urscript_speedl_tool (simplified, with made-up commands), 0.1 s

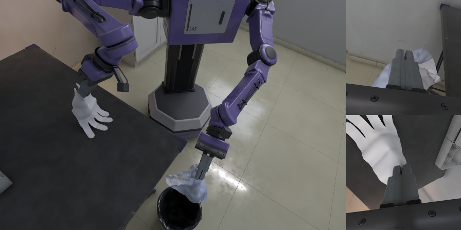R -231 453 388, -59 79 -14, -37 -42 -83, 3. L 134 565 178, -39 31 -87, -91 0 41, 2. Camera 1342, 7 82 57, 100 -9 0

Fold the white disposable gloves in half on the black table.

right: speedl(in_tool([0.000, 0.002, -0.003, 0.00, 0.00, 0.00]), a=5)
right: rq_move(245)
left: speedl(in_tool([0.000, 0.000, 0.000, 0.00, 0.00, 0.00]), a=5)
left: rq_move(246)
